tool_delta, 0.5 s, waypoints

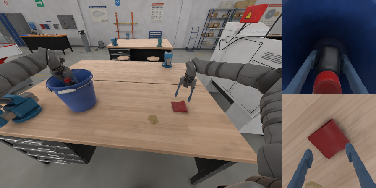R 325 471 566, 0 100 0, 82 0 -57, 85. L -507 381 600, -7 92 38, 100 5 8, 57. Camera 580, 0 62 79, 100 0 0

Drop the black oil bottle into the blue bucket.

R500500500 L488502531500500500491
